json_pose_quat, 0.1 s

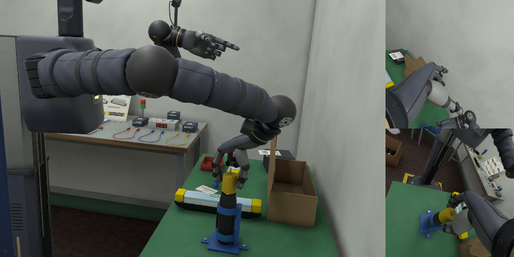R 514 -260 184, -1 0 -100, -73 68 1, 44, tips 14 17 124, 24 76 125, 6 77 126, -10 41 66, -21 40 59. L 502 -9 517, 56 -82 -14, -80 -58 17, 72, tips 15 12 123, 16 -105 124, 6 -43 75, -10 -40 66, -21 -39 60. Base. Camera 373 -1054 516, 5 97 -24, 100 -4 5
{"right": {"position": [0.514, -0.260, 0.184], "rotation": [0.006, 0.399, -0.917, 0.000], "gripper": 0.044, "thumb": [0.014, 0.017, 0.124], "index": [0.024, 0.076, 0.125], "middle": [0.006, 0.077, 0.126], "ring": [-0.010, 0.041, 0.066], "little": [-0.021, 0.040, 0.059]}, "left": {"position": [0.502, -0.009, 0.517], "rotation": [0.354, 0.695, -0.292, 0.554], "gripper": 0.072, "thumb": [0.015, 0.012, 0.123], "index": [0.016, -0.105, 0.124], "middle": [0.006, -0.043, 0.075], "ring": [-0.010, -0.040, 0.066], "little": [-0.021, -0.039, 0.060]}, "base": [0.000, 0.000, 0.000]}

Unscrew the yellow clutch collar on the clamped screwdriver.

{"right": {"position": [0.512, -0.259, 0.185], "rotation": [0.001, 0.152, -0.988, -0.001], "index": [0.024, 0.077, 0.125]}, "left": {"gripper": 0.071, "index": [0.015, -0.106, 0.124]}}
